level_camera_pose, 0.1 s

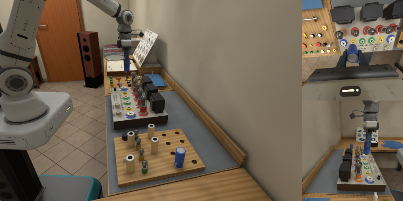R -132 269 946, 0 100 -1, 25 -1 -97, 34. Base. Camera 532, 1 48 88, 100 -3 0
R467567486500600499525499403034 B500500500

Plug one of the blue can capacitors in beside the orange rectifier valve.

R462575495500600499526499403000
